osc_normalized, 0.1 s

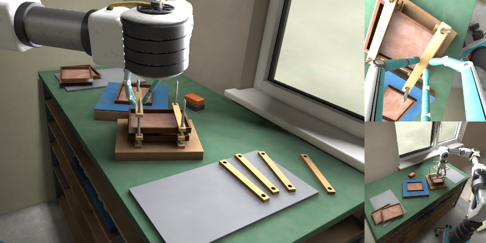R 365 -394 941, 0 0 -100, -52 86 0, 20, tips 0 -19 199, 11 9 198, -12 9 198. Base. Camera -362 -807 1290, 84 31 -44, 38 -92 8

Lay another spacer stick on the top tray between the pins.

[0.002, -0.001, -0.056, 0.000, 0.000, 0.000, 0.94, 0.000, 0.000, 0.000, 0.000, 0.000, 0.000, 0.000, 0.000, 0.000, 0.000, 0.000, 0.000]
